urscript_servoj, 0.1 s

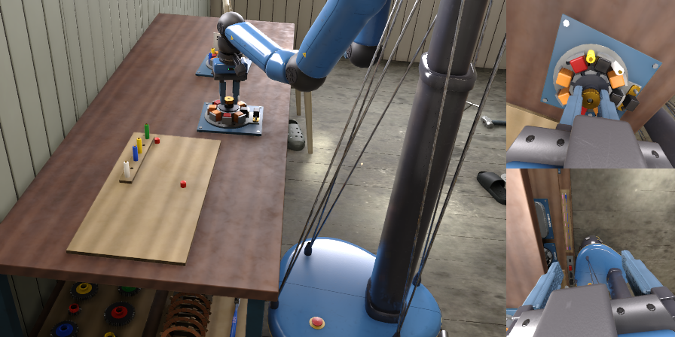R joints 71 -7 121 0 -114 0, 178 -493 108, 0 0 -100, -94 -33 0, 94. L joints -42 23 76 0 -98 -26, 444 -118 70, 0 0 -100, -93 -37 0, 27. Torso joints 718. Base. Camera 111 1288 783, 14 -82 -55, -98 -21 5
servoj([1.2316, -0.1307, 2.1125, 0.0007, -1.9855, 0.0057]) # right
rq_move(0) # right
servoj([-0.7412, 0.3945, 1.3266, 0.0001, -1.7154, -0.4456]) # left
rq_move(182) # left
set_torso([0.718])
set_base([0.000, 0.000, 0.0000])

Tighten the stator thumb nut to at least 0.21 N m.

servoj([1.2306, -0.1302, 2.1122, 0.0004, -1.9858, 0.0065]) # right
servoj([-0.7384, 0.3930, 1.3254, 0.0028, -1.7133, -0.9016]) # left
rq_move(255) # left
